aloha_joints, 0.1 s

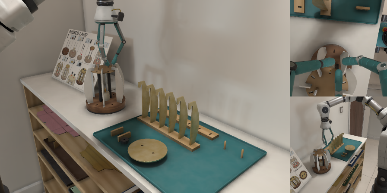R joints 129 11 -121 86 -52 75 80, 499 69 223, 0 -1 -100, -93 36 0, 16, tips 0 -15 199, 13 7 200, -13 7 200. Torso joints 341. Base. Camera 59 -778 478, 54 75 -39, 81 -58 -1
[2.248, 0.191, -2.106, 1.494, -0.901, 1.303, 1.399, 0.09, 0.000, -0.015, 0.199, 0.013, 0.007, 0.200, -0.013, 0.007, 0.200, 0.341, 0.000, 0.000, 0.000]

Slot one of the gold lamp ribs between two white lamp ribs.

[2.194, 0.280, -2.040, 1.489, -0.992, 1.375, 0.839, 0.09, 0.000, -0.015, 0.199, 0.013, 0.007, 0.199, -0.013, 0.007, 0.199, 0.340, 0.000, 0.000, 0.000]
